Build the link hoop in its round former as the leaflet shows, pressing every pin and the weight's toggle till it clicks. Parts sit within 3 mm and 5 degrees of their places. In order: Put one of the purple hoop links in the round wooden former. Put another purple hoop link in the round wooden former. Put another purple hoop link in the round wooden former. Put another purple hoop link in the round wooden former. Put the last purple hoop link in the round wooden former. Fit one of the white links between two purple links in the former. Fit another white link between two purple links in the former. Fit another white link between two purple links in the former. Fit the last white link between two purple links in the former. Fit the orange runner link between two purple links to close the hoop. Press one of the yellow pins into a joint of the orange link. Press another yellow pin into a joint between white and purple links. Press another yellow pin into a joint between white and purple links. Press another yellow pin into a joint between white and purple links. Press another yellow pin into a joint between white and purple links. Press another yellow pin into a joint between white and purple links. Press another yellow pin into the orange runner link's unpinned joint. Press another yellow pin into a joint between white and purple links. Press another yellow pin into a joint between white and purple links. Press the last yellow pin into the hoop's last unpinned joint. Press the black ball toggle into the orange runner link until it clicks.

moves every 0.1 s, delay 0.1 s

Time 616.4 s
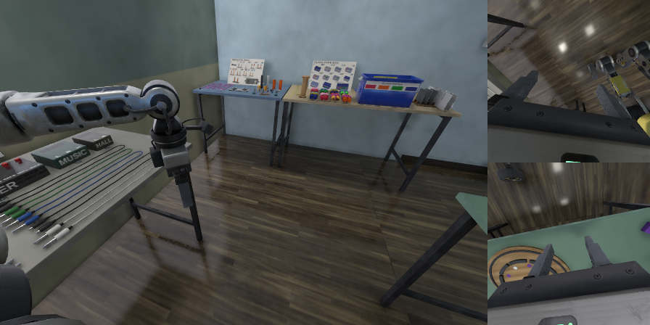C533 R652578267500600499531501595059e624519201 L462575335500600500545499411110e397523304 E527533

R500500499 L501500500
hold
hold
hold
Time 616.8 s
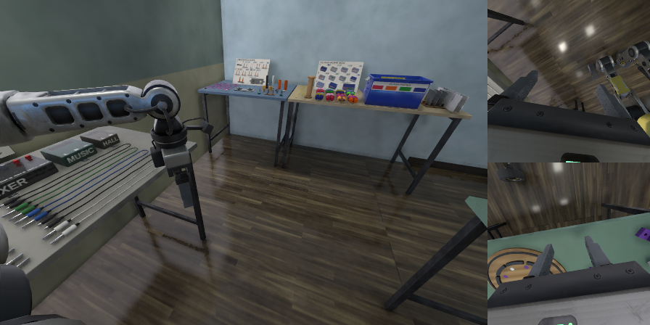C533 R652578267500600500531500595059e624519201 L462575335500600500545499411110e397522304 E527533

hold
E492501
E471503
E439505
E406508
E377511
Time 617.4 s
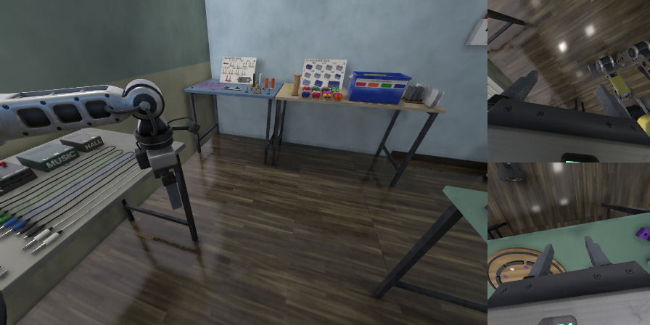C534 R648577282500600500521500598059e626519214 L451575331500600500553499415110e390522293 E521534

E357513
E348514
E350514
E363513
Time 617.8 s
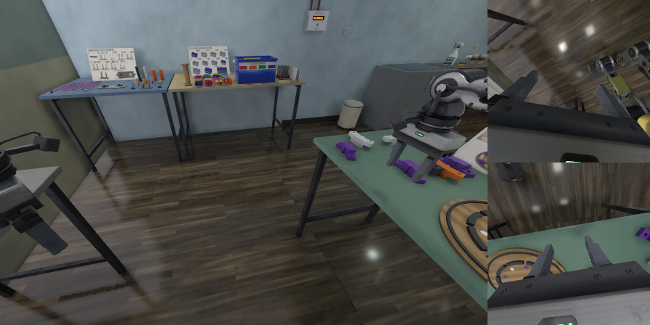C537 R584576361500600500458500591059e608518293 L398574281500600500594499465110e372521214 E484537

E386510
E418507
hold
hold
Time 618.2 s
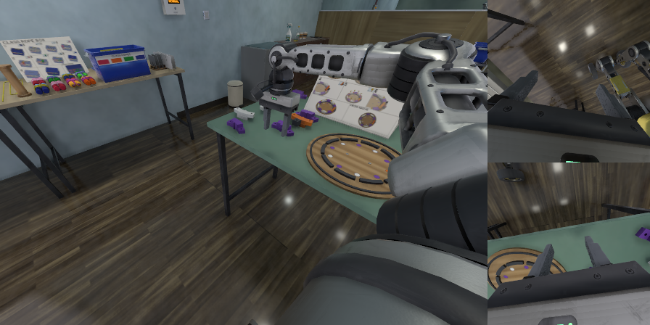C539 R519575385500600500423500564059e570517334 L385573233501600500600499508110e390520161 E458540

hold
hold
hold
hold
hold
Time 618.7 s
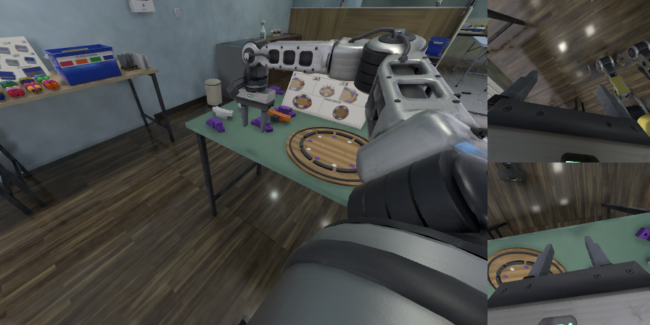C540 R507575386500600500419500558059e562517339 L385573225501600500599499516110e395520153 E454540

B501500500
B504500500
B511500500
B519500500
B526500500
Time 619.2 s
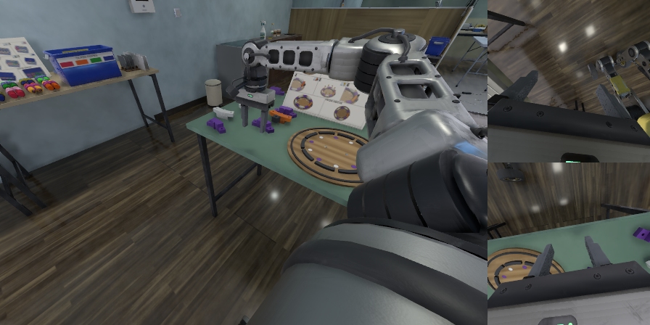C540 R507575386500600500419500558059e562517338 L385573225500600500599500516110e396520153 E454540

B532500500
B538500500
B545500500
B550500500
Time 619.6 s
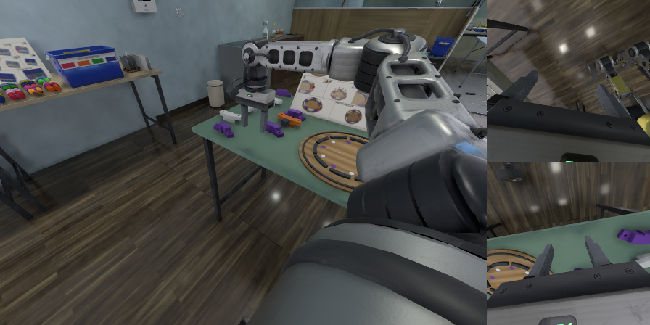C540 R507575386500600500419500558059e563517337 L385573225500600500599500516110e397520152 E454540

B555500501
B560500501
B564500500
B567500500
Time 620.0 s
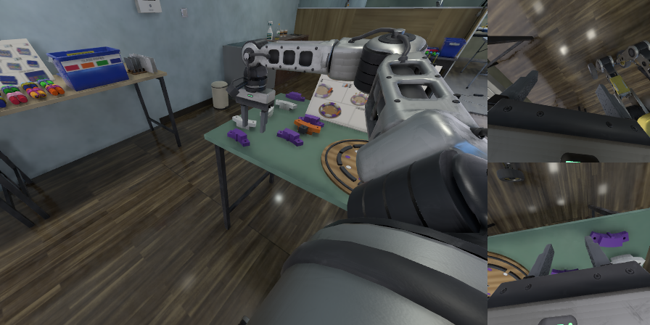C540 R507575386500600500419500558059e564517336 L385573225500600500599500516110e398520151 E454540

B569500500
B572500501
B573500501
B574500500
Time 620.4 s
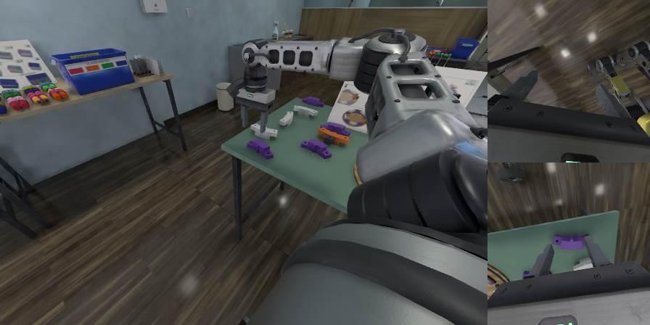C540 R507575386500600500419500558059e565517336 L385573225500600500599500516110e398520151 E454540

B574500500
B573500500
B571500501
B569500501
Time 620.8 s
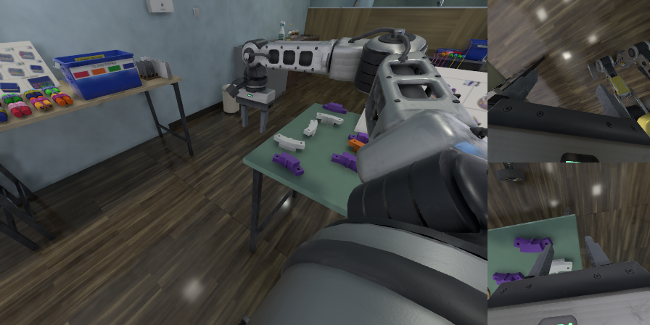C540 R508575386500600500419501558059e565517336 L385573225501600500599499516110e398520151 E454540

B567500500
B564500500
B560500500
B555500501
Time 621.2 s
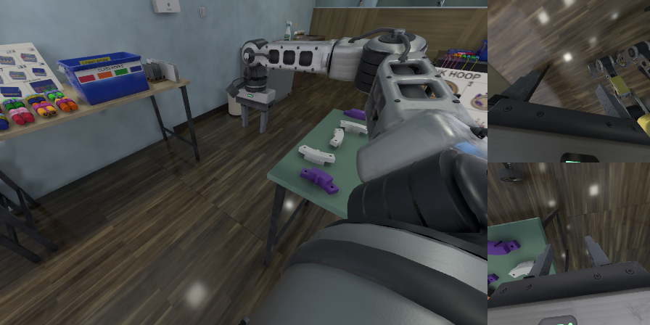C540 R508575386500600500419501558059e564517336 L385573225501600500599499516110e398520151 E454540

B549500500
B544500500
B538500500
B532500500
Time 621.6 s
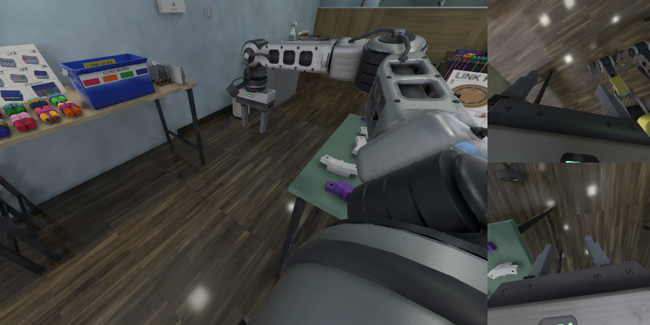C540 R508575386501600500419501558059e562517339 L385573225501600500599499516110e395520153 E454540

B525500500
B518500500
B510500500
B504500500
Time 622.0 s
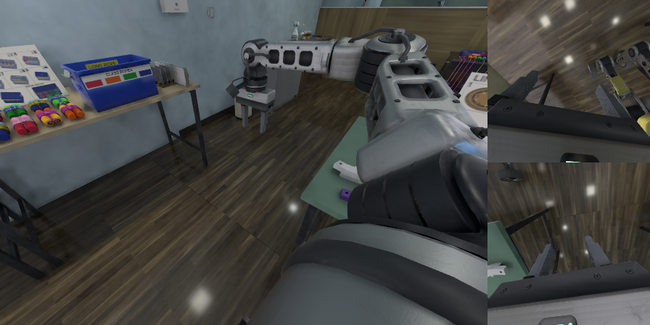C540 R508575386501600500419501558059e562517338 L385573225501600500599499516110e396520153 E454540

B503500498
B508500493
B514500487
B519500482
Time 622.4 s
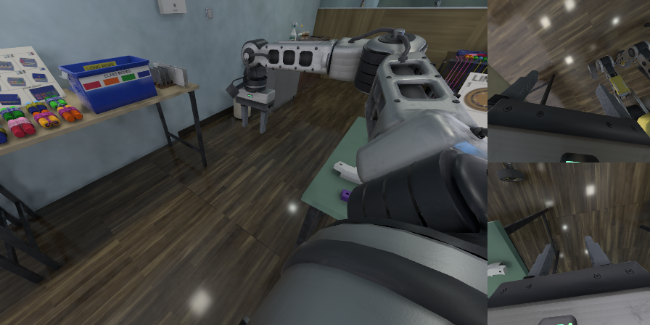C540 R507575386500600500419500558059e562517339 L385573225500600500599500516110e396520152 E454540

B524500477
R501500500 L500500501 B530499473
B535499468
B539499463
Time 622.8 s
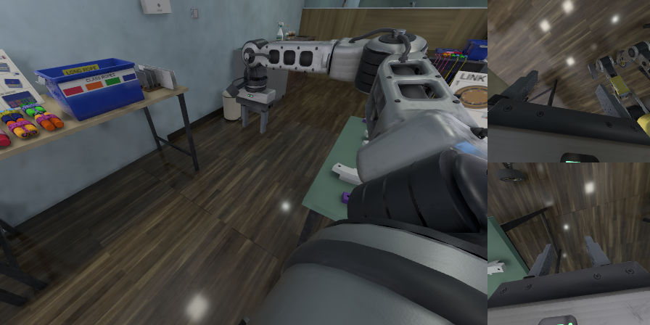C540 R508575386500600500419500558059e562517338 L385573225500600500599500516110e397520151 E454540

B543498459
B547498455
B552498451
B556497447
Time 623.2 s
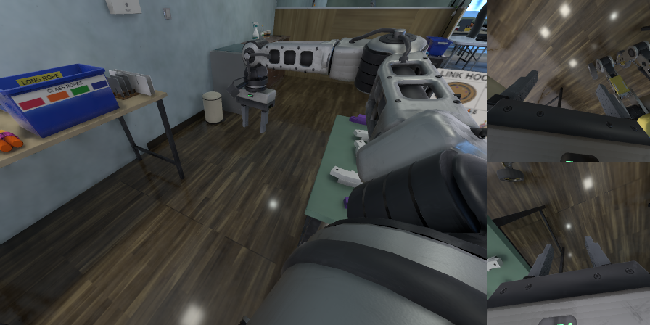C540 R508575386500600500419500558059e562517338 L385573225501600500599499516110e398520150 E454540

B559497444
R501501501 B562497441
B565496438
L500500501 B568496435
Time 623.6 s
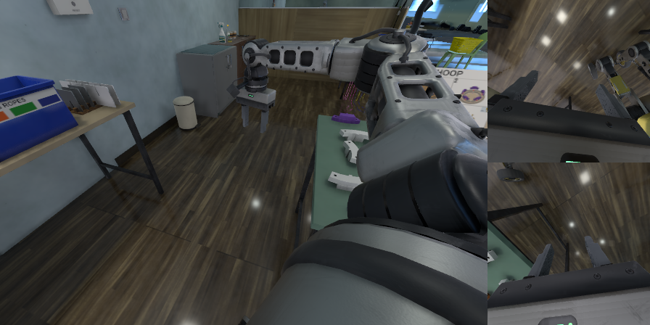C540 R508575386500600500419500558059e562517338 L385573225501600500599499516110e399520149 E454540

B570496433
B572495432
B573495430
R501501500 B575495429
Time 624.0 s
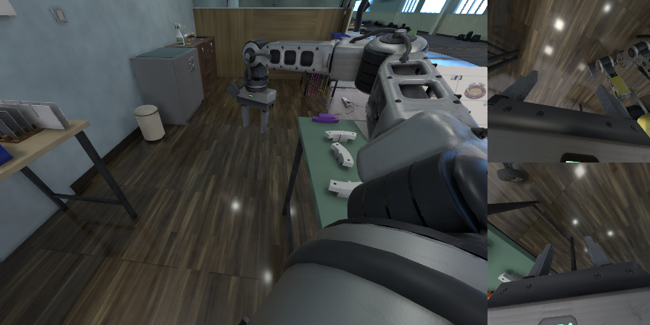C540 R508575386500600500419500558059e562517337 L385573225501600500599499516110e400520148 E454540

B575495428
R500500500 B576495428
B576495428
B575495428
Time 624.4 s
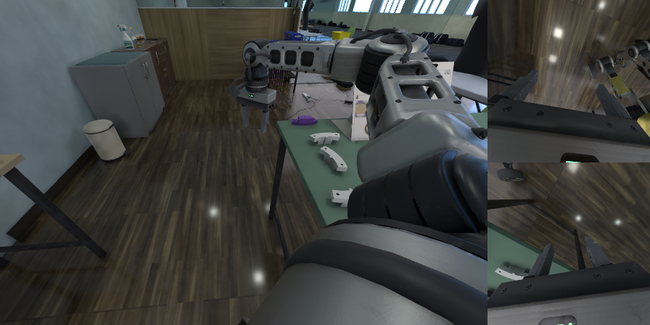C540 R508575386500600500419500558059e562517337 L385573225501600500599499516110e400520148 E454540

B574495429
B573495430
B572496432
B570496434
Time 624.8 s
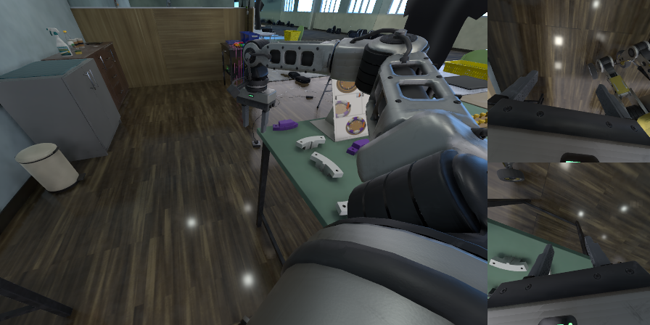C540 R508575386500600500419500558059e562517337 L385573225501600500599499516110e400520148 E454540

B568496436
B566496438
B563497440
B559497443
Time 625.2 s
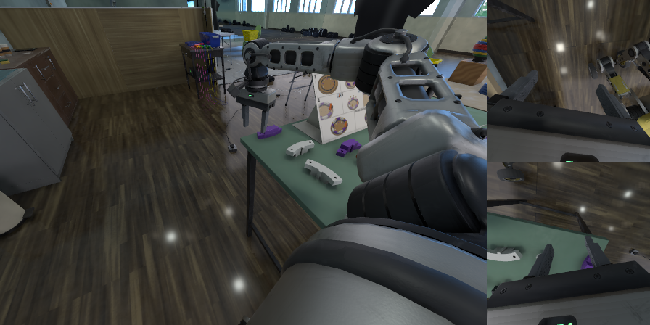C540 R508575386500600500419500558059e562517337 L385573225501600500599499516110e399520149 E454540

B555497447
R500500500 B552498451
B548498455
L500500499 B543498459
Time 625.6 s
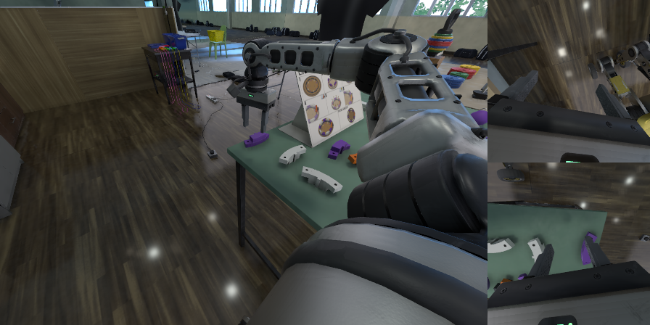C540 R508575386500600500419500558059e562517338 L385573225501600500599499516110e398520150 E454540

B538499463
B534499467
B529499472
B524500477
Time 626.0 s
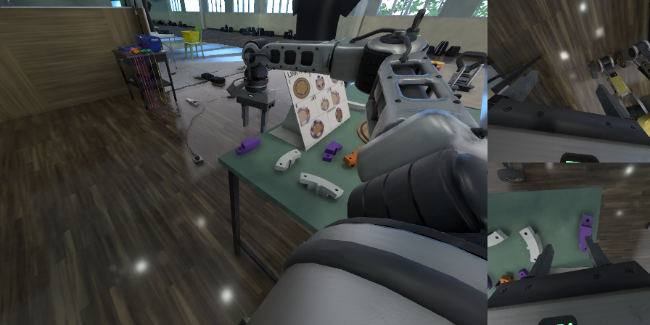C540 R508575386500600500419500558059e562517338 L385573225501600500599499516110e397520151 E454540

R500500500 B519500482
R498499499 L500500498 B514500487
B509500492
hold
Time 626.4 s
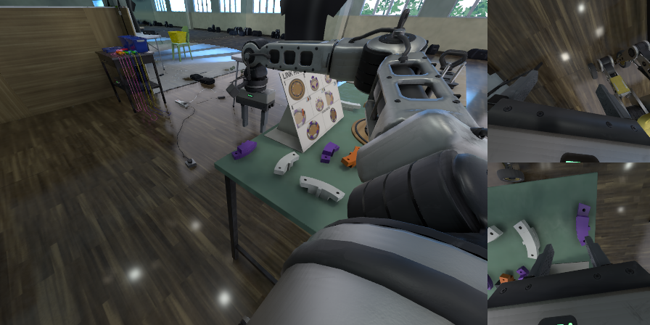C540 R507575386500600500419500558059e562517339 L385573225501600500599499516110e395520153 E454540

hold
R500501500
R496509504500502500500
R491518509500504500500
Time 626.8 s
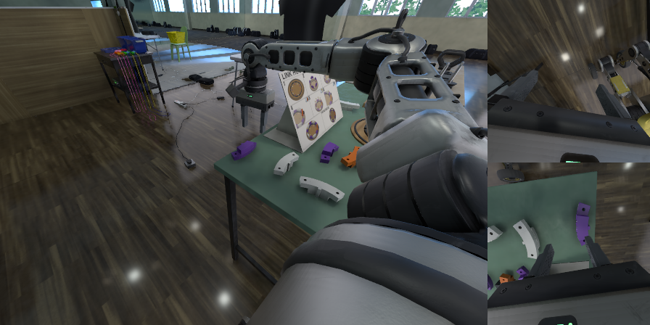C540 R507576386500600500419500559059e561517339 L385573225500600500599500516110e395520153 E454540

R486528514500507500500
R484533516500508500500
R488530513500506500500
R493521507
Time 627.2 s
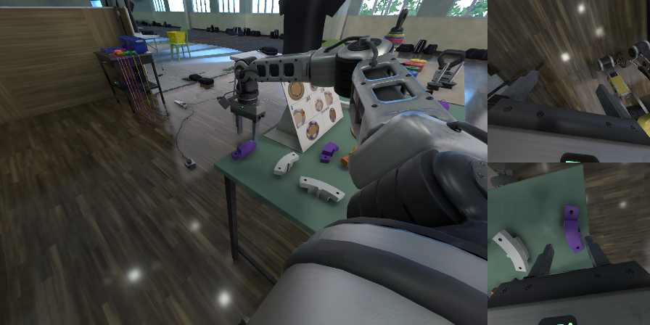C540 R502588391501600499425501566059e553519342 L385573225500600500599500516110e395520153 E454540

R498510502501501501500
R499503501
hold
R500500500
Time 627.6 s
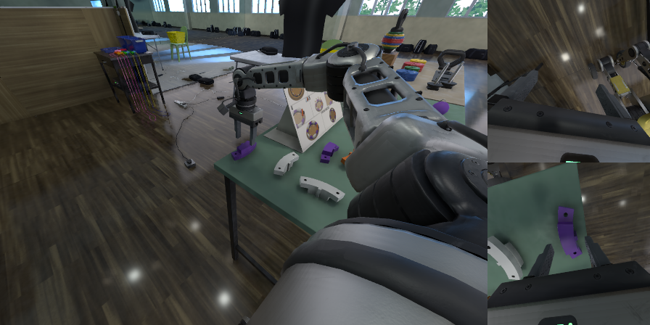C540 R500592393500600500426500567059e550521343 L385573225500600500599499516110e395520153 E454540

R500502500
R500511500
R500521500
R500525500
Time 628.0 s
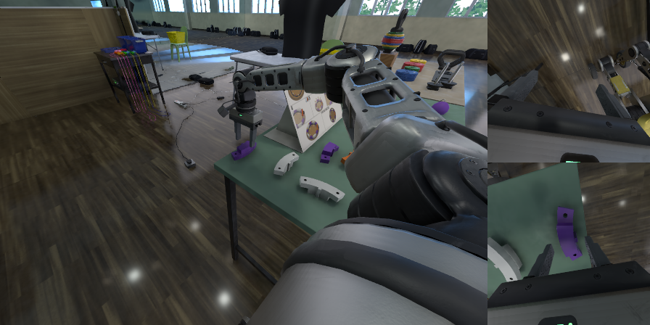C540 R500595393500600500426500567059e550522343 L385573225501600500599499516110e395520153 E454540

R500521500500500500460
R500512500500500500460
R500504500500500500462
hold
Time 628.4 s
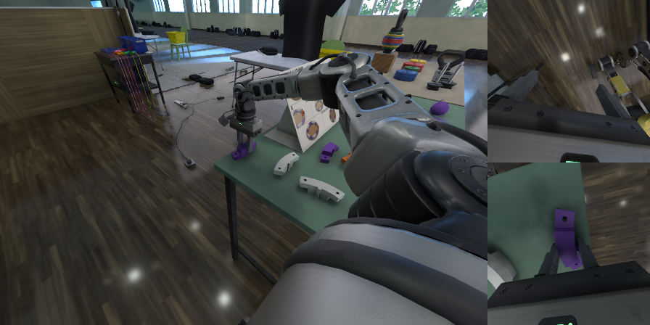C540 R500601393500600500426500567035e548525344 L385573225500600500599499516110e395520153 E454540

R500502500
R500495500
R501484500
R508471497500501500500e513485496
R519466492500503500500e525485493
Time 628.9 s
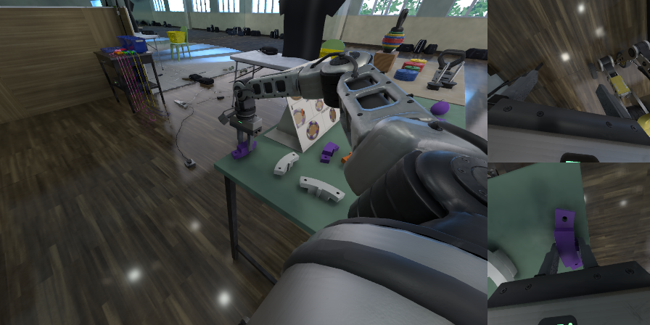C540 R500598393500600500426500567035e549524343 L385573224501600500599499516110e395520153 E454540

R536473485500506500500e545498487
R551483480499508500500
R558488478499508500500
R558489476499508499500
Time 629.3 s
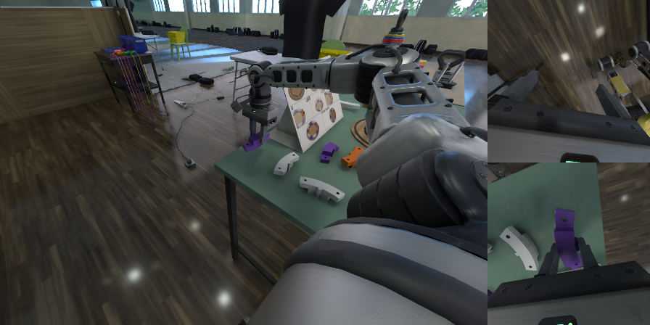C540 R518587386500600500432500574035e573524335 L385573225501600500599499516110e395520153 E454540

R557488476500509499500
R558489477500509500500
R558489477499509500500
R558489477499509499500e530530463
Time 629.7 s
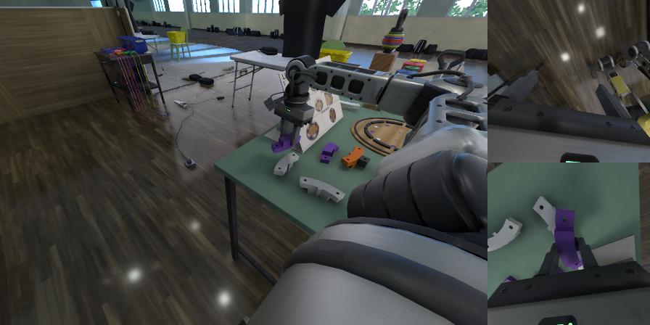C540 R539583377499600501441499581035e588532324 L385573225501600500599499516110e395520153 E454540

R557489477499508499500e525524464
R555490477499508500500e524511462
R549491480499507499500e521496466
R541492484500506499500e516491472
